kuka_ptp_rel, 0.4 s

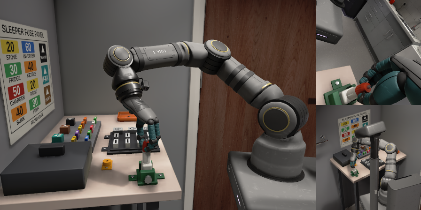R joints 38 53 80 86 164 -88 84, 410 151 968, 0 -1 -100, -73 69 -1, 12, tips 9 27 104, 21 51 105, 5 51 105. Torso joints 495. Base. Camera 314 629 1188, 14 -96 -24, -99 -15 2

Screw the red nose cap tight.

PTP_REL {A1 20.96, A2 1.61, A3 16.29, A4 21.72, A5 -15.27, A6 27.90, A7 47.92}
GRIP(0.0)
SET_thumb({thumb_x 1.3, thumb_y 0.2, thumb_z -0.2})
SET_torso({t1 1.0})
